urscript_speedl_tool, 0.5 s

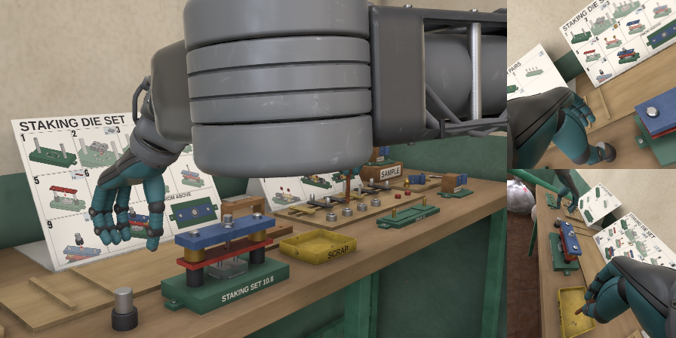R 184 179 970, 1 100 0, -100 1 -6, 6, tips 15 36 124, 21 56 125, 4 59 125, -12 52 122. L -164 227 699, 0 100 1, 81 0 -59, 45, tips 15 -17 125, 21 -76 126, 4 -77 125, -13 -77 122. Base. Camera 354, 0 18 98, 100 0 0

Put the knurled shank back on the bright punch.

speedl(in_tool([0.000, 0.000, 0.000, 0.00, 0.00, 0.00]), a=5) # right
rq_move(255) # right
set_thumb([0.000, 0.000, 0.000]) # right
set_index([0.000, 0.000, 0.000]) # right
set_middle([0.000, 0.000, 0.000]) # right
set_ring([0.000, 0.000, 0.000]) # right
speedl(in_tool([-0.043, -0.008, 0.084, -0.01, 0.00, -0.16]), a=5) # left
rq_move(134) # left
set_thumb([0.000, 0.000, 0.000]) # left
set_index([0.000, 0.000, 0.000]) # left
set_middle([0.000, 0.000, 0.000]) # left
set_ring([0.000, 0.000, 0.000]) # left
set_base([0.000, 0.000, 0.000])
